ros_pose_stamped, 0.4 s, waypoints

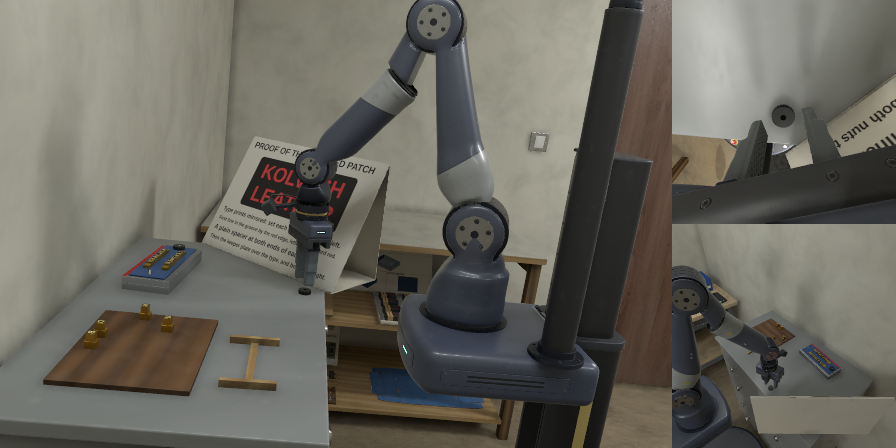R 374 -94 987, 0 0 -100, 40 -92 0, 38. Base. Camera 377 1059 1379, -5 -97 -23, -99 2 11
pose: {position: {x: 0.3740, y: -0.0935, z: 0.9872}, orientation: {x: -0.979, y: -0.203, z: -0.002, w: 0.001}}
gripper: {position: 0.0378}
base: {forward: 0.0000, left: 0.0000, turn_left: 0.000}

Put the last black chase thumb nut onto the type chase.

pose: {position: {x: 0.3711, y: -0.0934, z: 0.9806}, orientation: {x: -0.979, y: -0.203, z: -0.002, w: 0.001}}
base: {forward: 0.0000, left: -0.0001, turn_left: 0.000}
